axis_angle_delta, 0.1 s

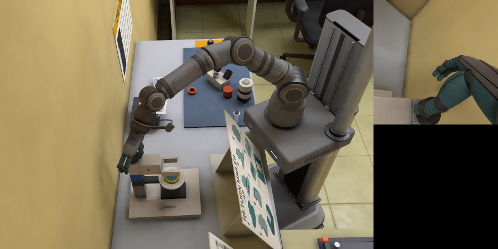R 668 24 259, 17 0 -99, 84 53 14, 60, tips 15 -1 104, 18 72 105, 4 72 105. Base. Camera 792 703 1225, -27 -59 -76, -89 45 -3

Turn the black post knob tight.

position: 2.0 0.4 -0.1; rotation: 0.26 -0.26 -0.93 0.2; gripper: 5.2; thumb: 0.0 0.9 0.1; index: 0.0 0.0 0.0; middle: 0.0 0.0 0.0
base: 0.0 0.0 0.0
